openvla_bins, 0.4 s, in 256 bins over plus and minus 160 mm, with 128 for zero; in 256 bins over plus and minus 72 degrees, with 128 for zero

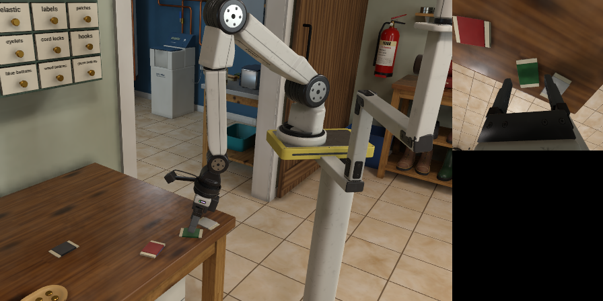R -86 188 1104, -34 87 35, 4 -36 93, 55. Camera 1401, 5 -93 -37

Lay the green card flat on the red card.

122 141 134 128 128 128 206
